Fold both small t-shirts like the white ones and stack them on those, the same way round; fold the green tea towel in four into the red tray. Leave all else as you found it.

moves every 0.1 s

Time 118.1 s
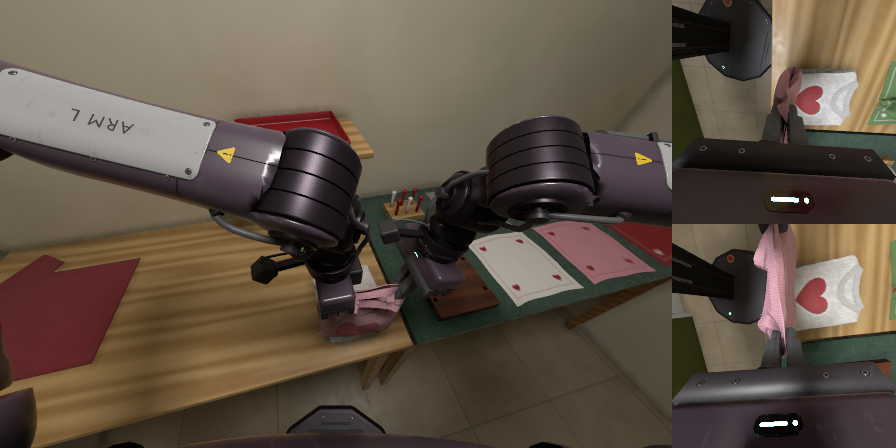C545 R531596297474596495481500598006e615525268 L501597291500600500480500598008e427508288 E500545

B505483504
B503490502
hold
hold
hold
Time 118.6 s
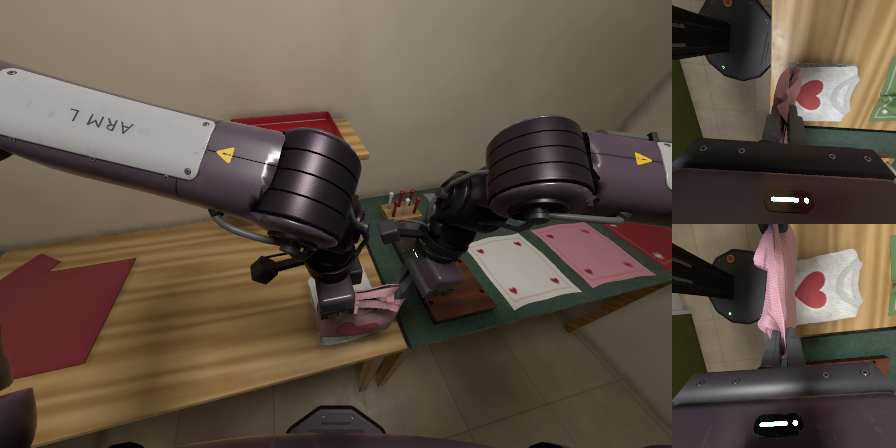C545 R532596297474597495481500598006e617525269 L501597291500600500480500598008e429508289 E500545

hold
hold
hold
hold
hold
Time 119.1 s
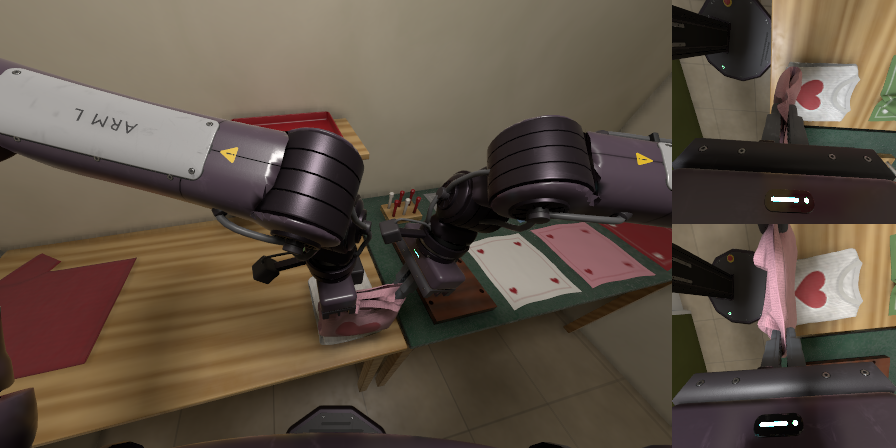C545 R532596297474596495481500598006e617525269 L501597291500600500480500598008e429508289 E500545

hold
hold
hold
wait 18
R500502497498499500500 L500502496498499500500
R502505495496499499500 L502505494496499499500
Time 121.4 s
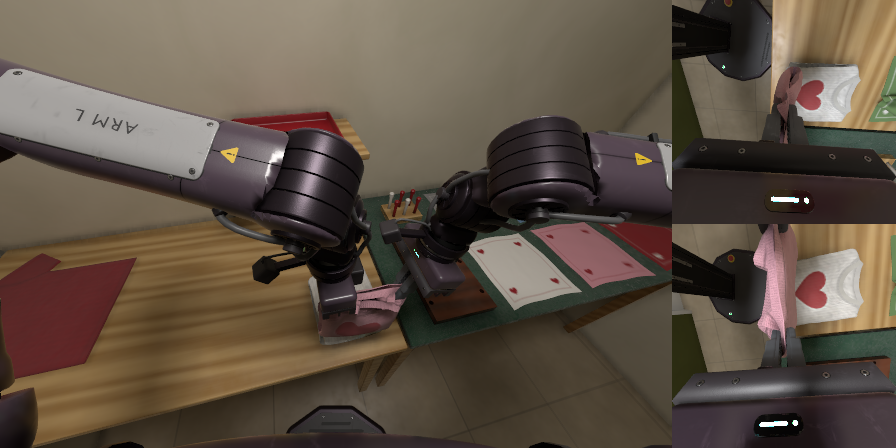C545 R532597297474596494480501598006e617525269 L502597291500600499480501598008e429508289 E500545

R503509494495499498500 L503509493495499498500
R503512494493498498500 L503512492493498498500
R501513495492498498500 L502514494493498498500
R500514497493499498500 L500515497494499498500
R499514500495499499500 L499514500495499498500
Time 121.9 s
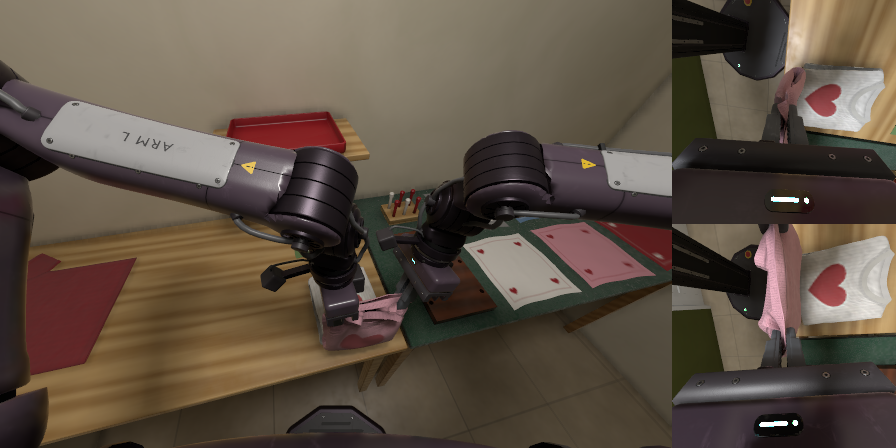C545 R534604295478596481478514597006e614527273 L503604288503599487478513597008e429515293 E500545

R498512504497499499500 L498513503496499499500
R497509508498499499500 L497509507
R496506511 L496505510499499500500
R495503514 L495503514
R494502516499499500500 L494503515499499500500
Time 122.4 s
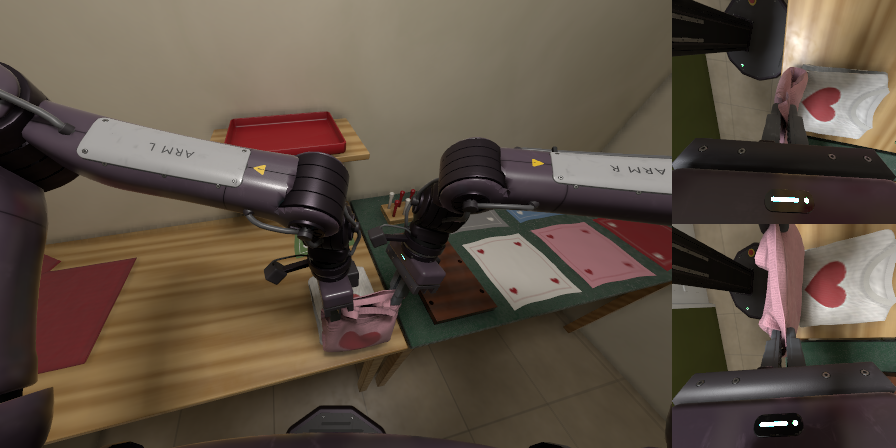C545 R532608300479595477477518596006e610528279 L502609293504598483477518596008e428519295 E500545

R494503516 L495503515e499500500
R495504515 L495504514499499499500
R496505514 L495505514
R495506513499500500500 L495505514
R495506513 L495506513
